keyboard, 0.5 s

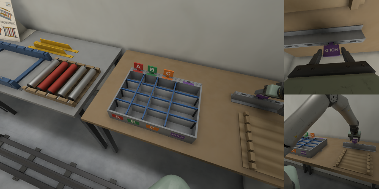R 620 553 413, 19 82 54, -95 0 32, 65. Base. Camera 635, 0 80 60, 100 0 0

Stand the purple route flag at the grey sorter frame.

> d2 f6 w5 x21
